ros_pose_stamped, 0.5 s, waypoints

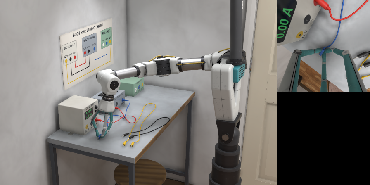R 600 215 12, 15 13 -98, -98 -14 -17, 4, tips 0 -15 198, 7 3 197, -1 2 198. Base. Camera -355 1669 914, 42 -83 -36, -89 -45 -1
pose: {position: {x: 0.6000, y: 0.2148, z: 0.0116}, orientation: {x: -0.753, y: 0.650, z: -0.014, w: 0.098}}
gripper: {position: 0.0040}
thumb: {thumb_x: 0.0000, thumb_y: -0.0149, thumb_z: 0.1981}
index: {index_x: 0.0073, index_y: 0.0033, index_z: 0.1973}
middle: {middle_x: -0.0013, middle_y: 0.0020, middle_z: 0.1979}
base: {forward: 0.0000, left: 0.0000, turn_left: 0.000}

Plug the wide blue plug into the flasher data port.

pose: {position: {x: 0.5730, y: 0.2121, z: 0.0106}, orientation: {x: -0.701, y: 0.708, z: -0.013, w: 0.083}}
gripper: {position: 0.0000}
thumb: {thumb_x: 0.0000, thumb_y: -0.0114, thumb_z: 0.1971}
index: {index_x: 0.0039, index_y: 0.0017, index_z: 0.1962}
middle: {middle_x: 0.0026, middle_y: -0.0013, middle_z: 0.1961}
base: {forward: 0.0000, left: 0.0002, turn_left: 0.000}
